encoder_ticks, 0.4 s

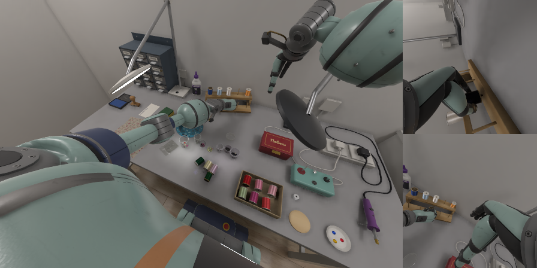R joints 94 17 -84 82 59 -82 66, 656 -16 326, 0 0 -100, 100 0 0, 96, tips 15 -12 123, 21 106 124, 4 106 125, -13 107 122. L joints 52 15 -56 43 53 -9 -75, 808 161 49, 83 28 -48, -33 95 0, 15, tips 14 -27 124, 15 -68 125, 6 -46 62, -10 -43 55. Torso joints 413. Camera 118 32 601, 56 26 -78, 42 -91 -1
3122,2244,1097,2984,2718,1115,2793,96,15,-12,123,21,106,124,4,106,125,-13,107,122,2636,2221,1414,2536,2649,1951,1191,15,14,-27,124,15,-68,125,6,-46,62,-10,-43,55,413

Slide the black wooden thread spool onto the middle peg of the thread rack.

3122,2243,1097,2983,2718,1115,2793,96,15,-12,123,21,106,124,4,106,125,-13,107,122,2684,2227,1265,2485,2825,2016,1147,0,16,-47,118,18,-47,119,6,-46,62,-10,-43,55,413
